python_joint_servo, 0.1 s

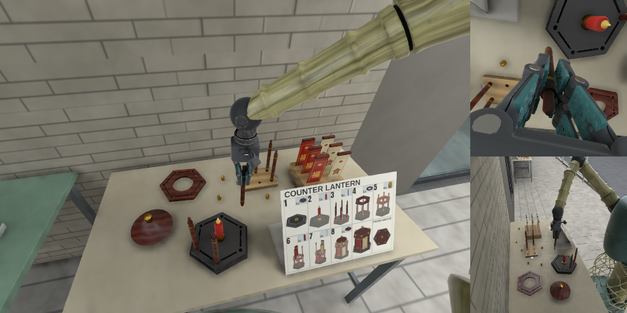R joints 136 23 41 120 -59 -51 68, 611 -58 268, 1 1 -100, 0 100 1, 11. Torso joints 682. Base. Head -3 40. Camera 135 -5 760, 76 -4 -65, -5 -100 0
arm.servo_j([2.378, 0.403, 0.719, 2.095, -1.033, -0.890, 1.178])
arm.gripper.move(0.011)
torso.move(0.682)
base.move(0.000, 0.000, 0.000)
head.move(-0.052, 0.703)

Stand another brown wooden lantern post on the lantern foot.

arm.servo_j([2.427, 0.396, 0.722, 2.211, -1.042, -0.847, 1.268])
arm.gripper.move(0.000)
